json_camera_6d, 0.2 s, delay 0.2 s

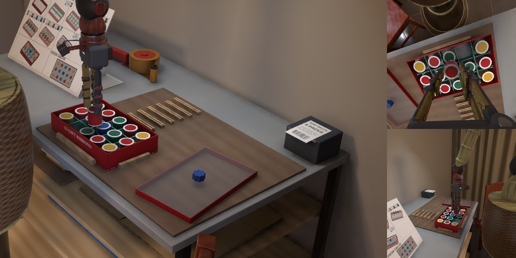R -268 -70 1694, -6 87 48, -44 -46 77, 39. Base. Camera 913, 7 -87 -49
{"arm": {"position": [-0.268, -0.070, 1.694], "rotation": [-0.894, 0.172, -0.414, -0.445, -0.456, 0.771], "gripper": 0.039}, "base": [0.000, 0.000, 0.000]}

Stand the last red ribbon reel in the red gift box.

{"arm": {"position": [-0.319, -0.082, 1.713], "rotation": [-0.756, 0.275, -0.594, -0.651, -0.407, 0.641], "gripper": 0.030}, "base": [0.000, 0.000, 0.000]}
